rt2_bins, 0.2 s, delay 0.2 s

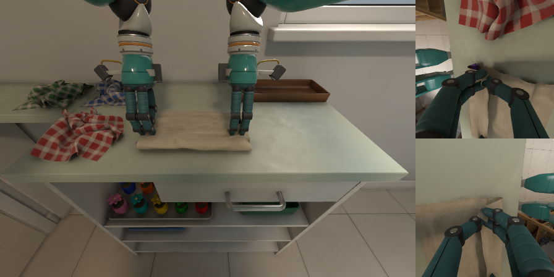R 472 -67 831, -33 0 -94, -94 1 33, 0, tips 0 -4 146, 12 4 147, -12 4 148. L 468 135 831, -35 0 -94, 94 -1 -35, 0, tips 0 4 143, 12 -5 145, -12 -5 145. Base. Head 0 42. Camera 192 0 1050, 74 0 -67, 0 -100 0

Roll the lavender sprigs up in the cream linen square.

0 131 128 127 128 119 128 255 128 113 136 128 140 133 128 141 133 131 128 127 128 119 128 255 128 141 134 128 117 132 128 118 132 128 128 128 128 128
